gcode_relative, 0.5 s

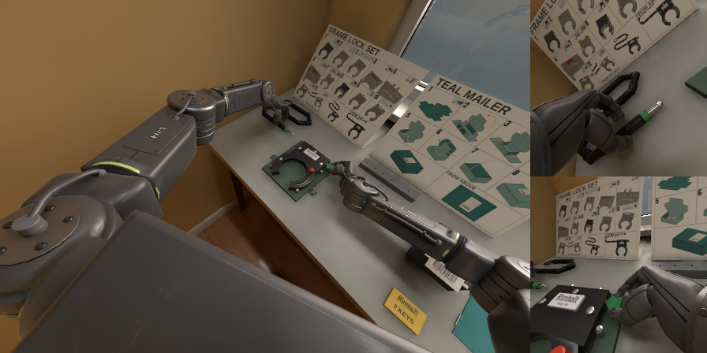R 576 -25 806, 35 68 -65, 89 -46 -1, 9, tips 11 24 104, 13 53 105, 6 38 53, -8 37 47, -19 35 42. L 715 224 815, 0 0 -100, -93 38 0, 31, tips 12 -17 104, 19 -61 105, 5 -61 105, -8 -34 56, -18 -33 50. Base. Camera 118 27 1368, 49 22 -84, 40 -91 0

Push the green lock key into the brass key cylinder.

T1 G91 G1 X-3.1 Y-5.5 Z-0.6 A0.0 B0.0 C0.0 S0.0
